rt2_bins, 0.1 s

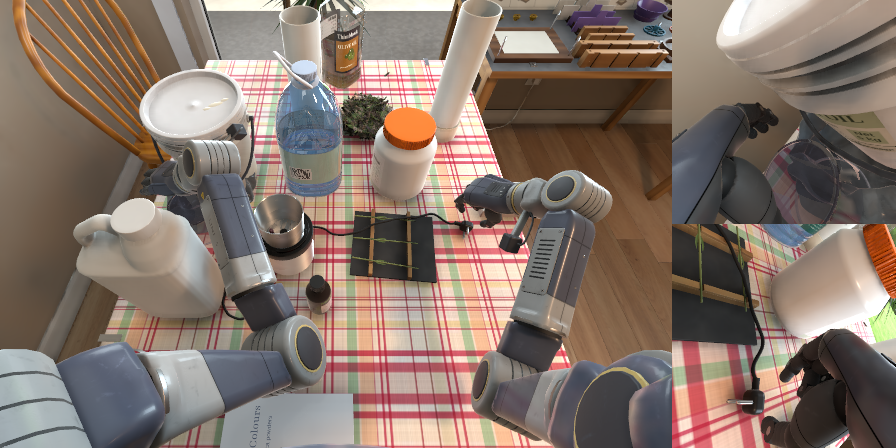R 502 -302 65, 18 -17 -97, 70 72 0, 24, tips 15 20 124, 15 74 125, 6 43 74, -10 40 66, -21 40 59. L 517 312 109, 7 14 -99, -42 -89 -16, 96, tips 15 23 117, 21 -116 118, 4 -117 119, -12 -117 116, -28 -114 95. Base. Head 0 57. Camera 103 -1 656, 54 0 -84, 0 -100 0

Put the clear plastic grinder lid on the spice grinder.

0 128 128 128 128 128 128 191 128 128 128 128 128 128 128 128 128 128 128 128 128 128 128 130 128 119 128 128 128 0 128 128 128 128 128 128 128 128 128 128 128 128 128 128 128 128 128 128 128 128
